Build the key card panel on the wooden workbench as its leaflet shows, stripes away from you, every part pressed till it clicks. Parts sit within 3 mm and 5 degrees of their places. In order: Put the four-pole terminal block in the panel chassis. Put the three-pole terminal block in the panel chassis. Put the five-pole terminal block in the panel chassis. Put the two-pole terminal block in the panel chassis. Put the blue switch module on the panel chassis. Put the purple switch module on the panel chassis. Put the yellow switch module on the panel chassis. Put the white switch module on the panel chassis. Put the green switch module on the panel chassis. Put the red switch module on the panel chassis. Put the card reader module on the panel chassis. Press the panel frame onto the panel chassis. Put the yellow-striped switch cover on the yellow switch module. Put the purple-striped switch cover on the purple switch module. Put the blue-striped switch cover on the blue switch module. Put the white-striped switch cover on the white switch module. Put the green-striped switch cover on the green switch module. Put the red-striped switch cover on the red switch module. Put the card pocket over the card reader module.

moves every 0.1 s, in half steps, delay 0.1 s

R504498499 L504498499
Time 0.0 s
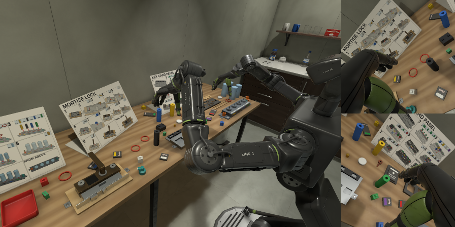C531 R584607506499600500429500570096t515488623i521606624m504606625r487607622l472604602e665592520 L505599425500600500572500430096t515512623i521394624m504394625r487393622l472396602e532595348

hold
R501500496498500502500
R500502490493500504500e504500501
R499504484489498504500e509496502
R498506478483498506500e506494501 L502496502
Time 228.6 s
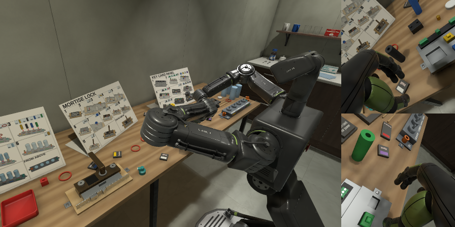C531 R563653498500600501569500572064t515507624i524586626m507586626r490540566l479539559e611575502 L528637434500600500572500430028t515475624i523432625m506432626r490459566l479461559e499577357

R502500500
hold
hold
hold
B500502500
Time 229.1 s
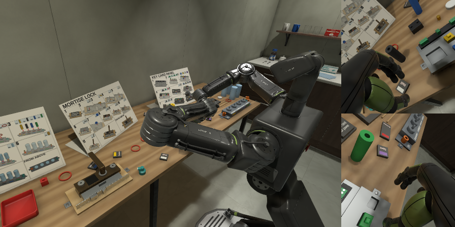C531 R563653498500600501570499572064t515507624i524586626m507586626r490540566l479539559e611575502 L528638434500600500572500430028t515475624i523432625m506432626r490459566l479461559e499577357

B502510500
B504521500
B506531500
B507540500
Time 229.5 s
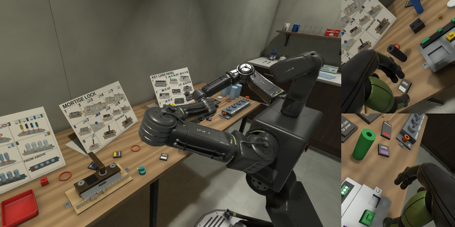C531 R559653495500600500570500572064t515507624i524586626m507586626r490540566l479539559e604575497 L524637431500600500572500430028t515475624i523432625m506432626r490459566l479461559e493577352

B509548500
B510554500
B511557500
B511558500
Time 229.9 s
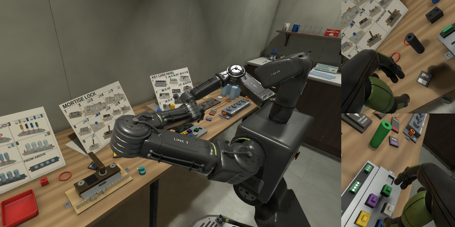C531 R540653482500600500569499572064t515507624i524586626m507586626r490540566l479539559e585575484 L505638418500600500572500430028t515475624i523432625m506432626r490459566l479461559e473577338

B510556500
B510554500
B509549500
B508543500
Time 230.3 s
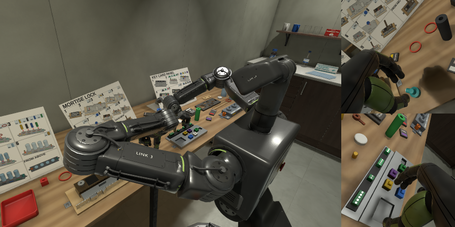C531 R519653467500600501570499572064t515507624i524586626m507586626r490540566l479539559e565575470 L484638403501600500572500430028t515475624i523432625m506432626r490459566l479461559e454577325

B506535500
B504524500
B503513500
hold
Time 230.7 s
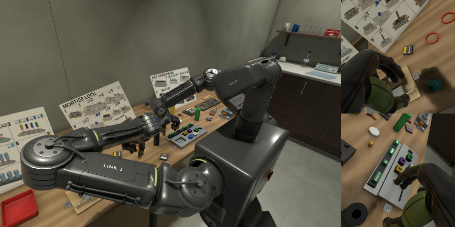C531 R507653459501600501569499572064t515507624i524586626m507586626r490540566l479539559e556575463 L473638395501600500572500430028t515475624i523432625m506432626r490459566l479461559e444576319

hold
hold
hold
hold
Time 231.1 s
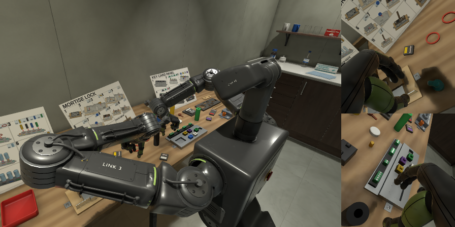C531 R508653460500600500570500572064t515507624i524586626m507586626r490540566l479539559e556575463 L473637395500600500572500430028t515475624i523432625m506432626r490459566l479461559e444577318

hold
hold
hold
R500496512500486500500 L481500498t500503500i500496500m500496500
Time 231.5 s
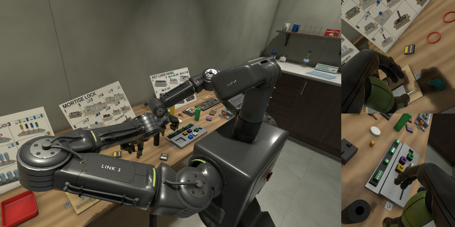C531 R507653459500600501570499572064t515507624i524586626m507586626r490540566l479539559e555575463 L473638395501600500572500430028t515475624i523432625m506432626r490459566l479461559e444577318

R495496526500470500500 L454504493500502500500t500507500i500493500m500493500
R489494537500456500500 L428508488
R487492546500444500500 L409510486500502500500
R486492554500438502500e545488520 L399510486500502502500
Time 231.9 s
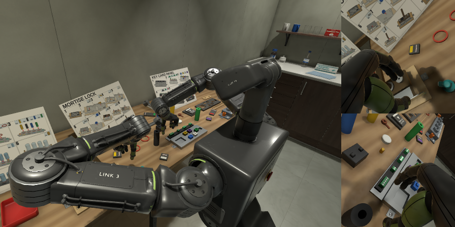C531 R505652466501600500548499587064t515507624i524586626m506586626r490540566l479539559e561574466 L460639393501600500571499430041t515481624i523425625m506425626r490459566l479461559e444583305

R487492556498436502500e551488520 L397508486500504502500
R489492555498436500500e553494522 L397510486
R487492556500436502500e558500523 L395510485500502502500
R484494554500436502500e558506523 L397510484500502502500
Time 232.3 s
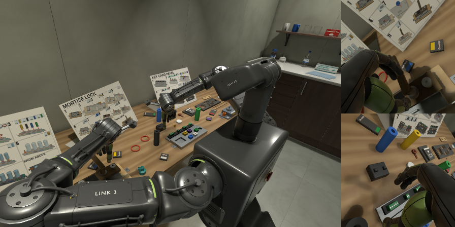C531 R502651478501600500502500600064t515507624i524587626m506586626r490540566l479539559e572573470 L437642390501600500569499428042t515482624i523425625m506425626r490459566l479461559e446588296

R487496556500436502500e557512521 L397510484502502502500
R487498556500436502500e555516519 L397510486502504502500
R486500554498436502500 L397512484
R486510550498440502500e538540519 L397510486500502502500
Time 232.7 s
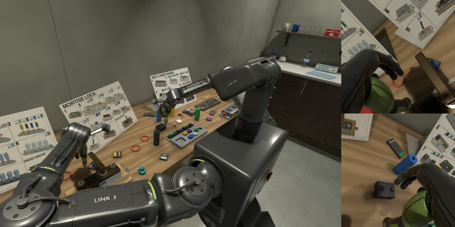C531 R498650490501600500454500589064t515507624i524587626m506586626r490540566l479539559e584576475 L413645387501600500568500426042t515482624i523425625m506425626r490459566l479461559e446590295

R489526545500450502500e526548517 L397514486500502502500
R495536527500470502500 L397516486500504502500
R500536508 L399520486
R502522500 L409528486500502502500
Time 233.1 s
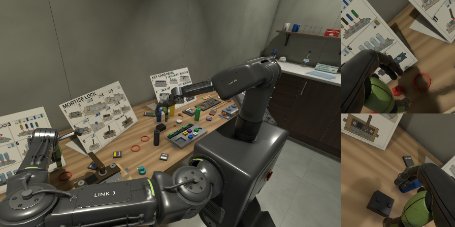C531 R496657498501600500429500570064t515507624i524587626m506586626r490540566l479539559e587584477 L390649384501600500566500425042t515482624i523425625m506425626r490459566l479461559e443592302

L428534488
L460540494
R504498499 L487536498e494512522
L502520500
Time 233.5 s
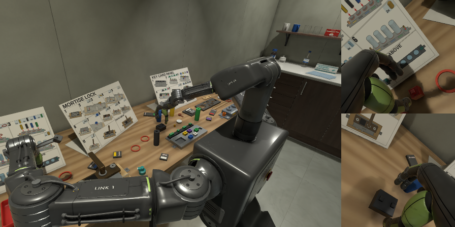C531 R496658498500600500429500571064t515507624i524587626m506586626r490540566l479539559e587584477 L376658382501600500565500424042t515482624i523425625m506425626r490459566l479461559e442597308

L504502501
hold
hold
hold
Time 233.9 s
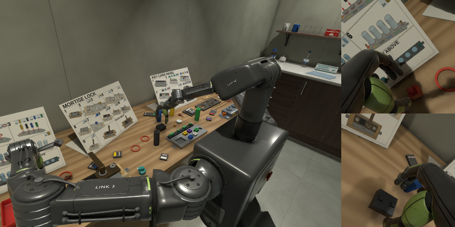C531 R496658498500600500429500571064t515507624i524587626m506586626r490540566l479539559e587584477 L376659382500600500565500424042t515482624i523425625m506425626r490459566l479461559e442597308

hold
hold
L504496501
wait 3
R501510504 L502510500500502500500
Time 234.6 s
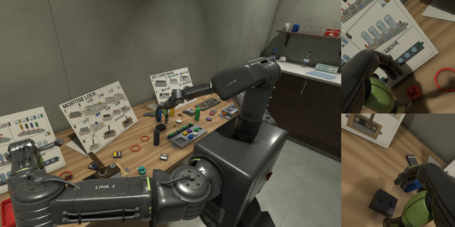C531 R496658498500600500429500571064t515507624i524587626m506586626r490540566l479539559e587584477 L376659382500600500565500424042t515482624i523425625m506425626r490459566l479461559e442596308

R498524509 L502522498
R498534509500498500500 L502532498
R499536506t500504500i500496500m500496500 L502534500t500496500i500504500m500504500
R500532502 L502532500t500493499i500502500m500503499
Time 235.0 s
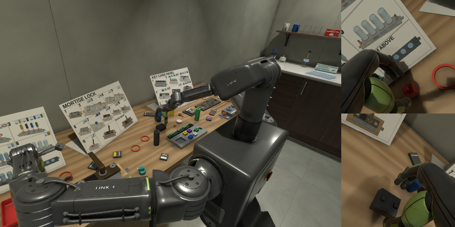C531 R495666500500600500429500570062t515508624i524586626m506585626r490540566l479539559e585589478 L376666382500600500565500424041t515481624i523426625m506425626r490459566l479461559e441600310

R502528500m500497500 L504528497t500497500i500503500m500503500
R502522500t500506500m500497500 L504520499t500494499i500503500m500504499
R502514500t500501500m500500499 L502514500t500502500i501500500m501500500
R502506500m500501500e496500499 Lt500501500i501500500m500499500
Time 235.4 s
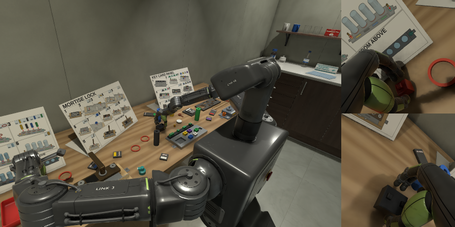C531 R495671500500600500429500570053t515514624i524583626m506581625r490540566l479539559e584592478 L376672381500600500565500424031t515475624i524429625m506430625r490459566l479461559e441602310

Rt500498500e496498499 Lm500499500
hold
Rt500506500i500495500m500494500 Lt500496500i499506500m500506500
Rt500512500i500489500m500488500 Lt500489500i499512500m500511500
Ri500488500m500489500 Li500511500m500511500
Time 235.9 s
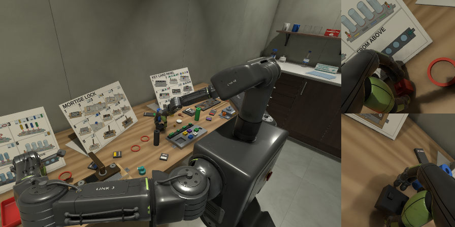C531 R495671500500600500429500570050t515515624i524580626m506579626r490540566l479539559e584591478 L376672381500600500565500424029t515475624i524432625m506432625r490459566l479461559e441602310

Rt500505499i500498499m500498499 Lt500499500i500501500m500501500
Rt501512498i499497499m500496498r500500497l500500498 Lt501493497i499503498m500502498r500500499l500500499
Rt502520495i499494498m499493497 Lt502484494i498506497m499506496r500500497l501500497
Rt502519495i499491498m499491497r500500497l501500497 Lt502481494i499509497m499509496
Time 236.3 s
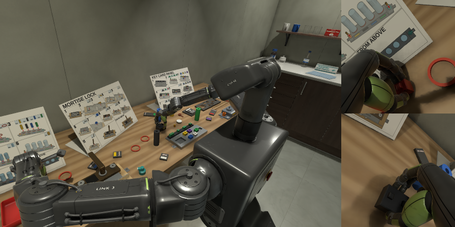C531 R495671500500600500429500570040t515520624i524575625m507575625r490540565l479539558e584591478 L376672381500600500565500424019t515470624i524437625m507436625r490459565l479461559e441602310

Rt501521495i499488498m500488497r500500497 Li499509497r500500497l501499497
Rt501520496m500488497r500500497l501501497 Li499510497r500500497l501500498
Rr500500497 Lm500509497l500500498
Rt501521495r500500497l500500498 Lr500500497l500500498
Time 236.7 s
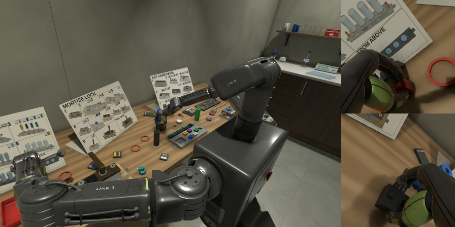C531 R495671500500600500429500570039t515521624i524574625m506574625r490540561l479540555e584591478 L376672381500600500565500424017t515469623i524437625m506437624r490459561l479460555e441602310

R504494499i499490498l500500498 L504494501t501482494l500500498
R502480500r500501497l500500498 L504482501
R504464497 L502470500r500499497l500499498
R512448489 L502462500
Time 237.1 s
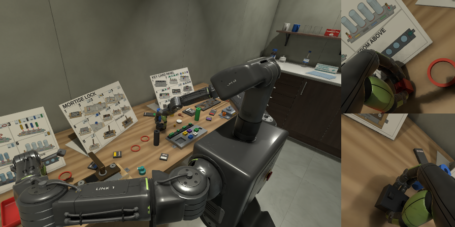C531 R495669500500600500429500570039t515520624i524574625m506574625r491541558l479540552e585589478 L376670382500600500565500424017t515469623i524437625m506437625r490459559l479460553e441601310

R522444477r499501499l500501499e526468499 L504464499
R542454457e545468499 L504478499
R562470434e559478500 Lr500499499l500499499
R573480426r500501499l500501499e565488499 L502496500
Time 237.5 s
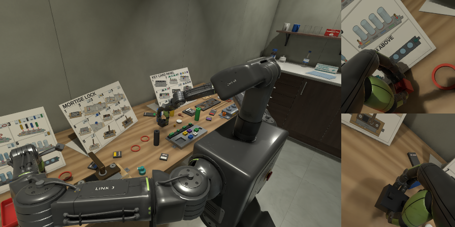C531 R502659493500600500429500570039t515520624i524574625m506574625r490542557l479541551e595583478 L376665381500600500565500424017t515469623i524437625m506437625r490459557l478459552e441599309

R574484424e563494497
R574486424e560498496
R570490425e554502495
R564506432e544512497
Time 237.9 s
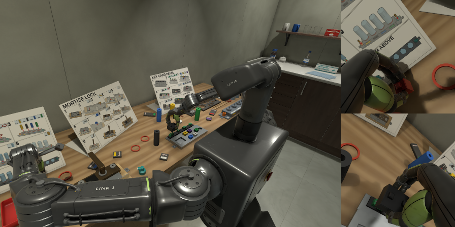C531 R518655476499600501429499570039t515520624i524574625m506574625r490542556l478542551e609583477 L376664382500600500565500424017t515469623i524437625m506437625r490458556l478458551e441600309

R554520444498498498500e535524499
R532532467e517532503
R512534489
R504522497
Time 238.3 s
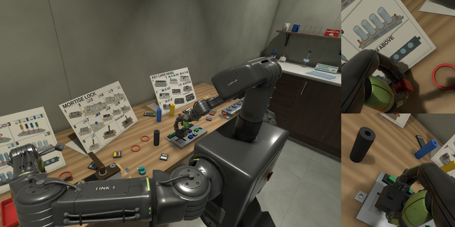C531 R527660466500600500428500570039t515520624i524574625m506574625r490542556l478542550e613589477 L376664382500600500565500424017t515469623i524437625m506437625r490458556l478458551e441600309

hold
hold
hold
hold
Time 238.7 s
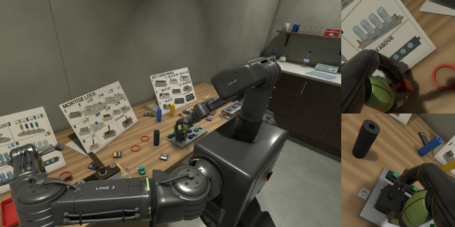C531 R527662466500600500428500570039t515520624i524574625m506574625r490542556l478542550e613589477 L376665382500600500565500424017t515469623i524437625m506437625r490458556l478458551e441599309

R502498502
R501502504
R501504506502500498500
R501506506
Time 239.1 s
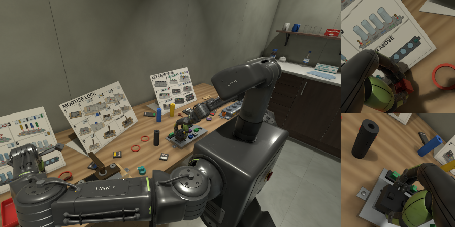C531 R527663467501600500428500570039t515520624i524574625m506574625r490542556l478542550e613589477 L376664382500600500565500424017t515469623i524437625m506437625r490458556l478458551e441599309

R500508502
R502508500
R502508500
R502508500
